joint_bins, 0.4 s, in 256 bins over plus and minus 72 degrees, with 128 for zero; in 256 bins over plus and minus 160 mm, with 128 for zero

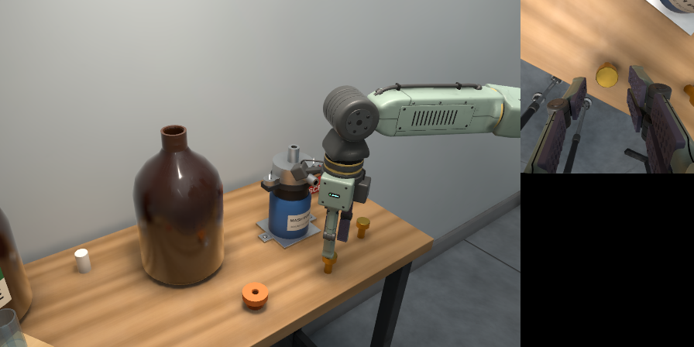R joints 40 98 -82 122 101 -92 -145, 601 149 78, 1 0 -100, 75 -67 1, 44. Torso joints 588. Base. Camera 50 493 584, 81 -30 -51, -33 -94 3

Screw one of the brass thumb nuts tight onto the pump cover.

128 127 127 128 127 128 130 94 128 128 128 128
